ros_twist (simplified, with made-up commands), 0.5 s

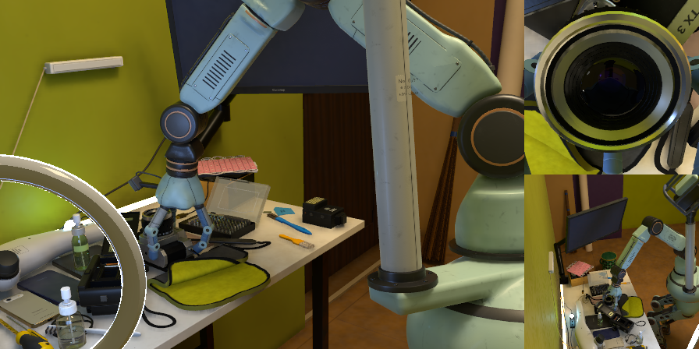R 340 429 36, 10 10 -99, 54 -84 -4, 86, tips 0 -59 146, 49 30 147, -31 20 146. Camera -707 589 466, 92 -30 -27, -32 -95 -3

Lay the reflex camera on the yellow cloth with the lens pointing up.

twist: {linear: {x: -0.009, y: -0.074, z: 0.058}, angular: {x: 0.00, y: 0.00, z: 0.00}}
gripper: {position: 0.072}
thumb: {thumb_x: 0.000, thumb_y: 0.000, thumb_z: 0.000}
index: {index_x: 0.000, index_y: 0.000, index_z: 0.000}
middle: {middle_x: 0.000, middle_y: 0.000, middle_z: 0.000}
